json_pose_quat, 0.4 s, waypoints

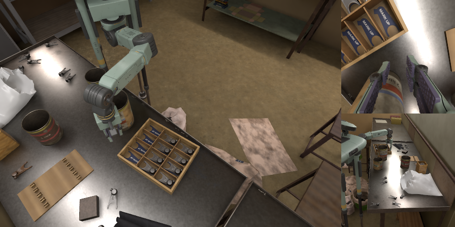R 824 -160 107, -1 -3 -100, 8 -100 3, 33. Base. Camera 1289 -87 840, -53 20 -82, 37 93 -1
{"arm": {"position": [0.824, -0.160, 0.107], "rotation": [0.014, 0.999, 0.039, -0.004], "gripper": 0.033}, "base": [0.000, 0.000, 0.000]}

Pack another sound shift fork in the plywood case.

{"arm": {"position": [0.733, -0.275, 0.108], "rotation": [0.029, 0.992, -0.125, 0.002]}}
